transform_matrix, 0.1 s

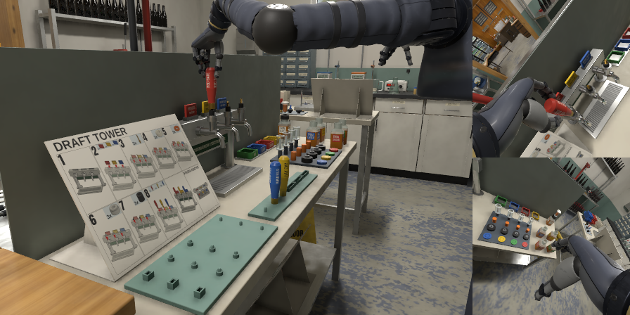R 419 -379 1226, 0 0 -100, 100 0 0, 96, tips 15 -12 123, 21 106 124, 4 106 125, -13 107 122, -28 104 102. L 615 387 1199, 0 0 -100, -100 2 0, 38, tips 15 -20 124, 24 -73 125, 6 -74 126, -10 -39 64, -22 -39 57. Base. Camera -282 1060 1233, 73 -63 -26, -65 -76 0
right matrix: 0.000 1.000 -0.001 0.419 1.000 0.000 0.000 -0.379 0.000 -0.001 -1.000 1.226; gripper: 0.096; thumb: 0.015 -0.012 0.123; index: 0.021 0.106 0.124; middle: 0.004 0.106 0.125; ring: -0.013 0.107 0.122; little: -0.028 0.104 0.102
left matrix: -0.022 -1.000 0.003 0.615 -1.000 0.022 -0.001 0.387 0.001 -0.003 -1.000 1.199; gripper: 0.038; thumb: 0.015 -0.020 0.124; index: 0.024 -0.073 0.125; middle: 0.006 -0.074 0.126; ring: -0.010 -0.039 0.064; little: -0.022 -0.039 0.057
base: 0.000 0.000 0.000

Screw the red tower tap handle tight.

right matrix: 0.000 1.000 -0.001 0.420 1.000 0.000 0.000 -0.379 0.000 -0.001 -1.000 1.226
left matrix: 0.434 -0.901 0.003 0.615 -0.901 -0.434 0.000 0.386 0.001 -0.003 -1.000 1.199; gripper: 0.030; thumb: 0.015 -0.025 0.124; index: 0.024 -0.068 0.125; middle: 0.006 -0.068 0.126; ring: -0.010 -0.040 0.066; little: -0.021 -0.039 0.060
